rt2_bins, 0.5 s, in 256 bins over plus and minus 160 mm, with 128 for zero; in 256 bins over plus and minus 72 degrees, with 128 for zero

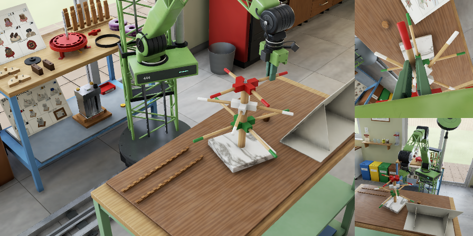R 896 273 1137, 0 -1 -100, 99 16 0, 11. Base. Camera 2152 -426 1972, -79 21 -58, 28 96 -4

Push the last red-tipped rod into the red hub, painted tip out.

0 128 127 127 128 128 129 255 128 128 128
